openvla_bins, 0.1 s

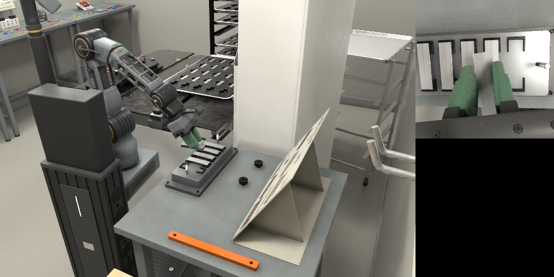R -46 10 1270, 53 81 25, -35 48 -80, 21. Base. Camera 1660, -3 -87 -49

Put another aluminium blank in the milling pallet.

126 139 123 128 134 131 26 128 128 128
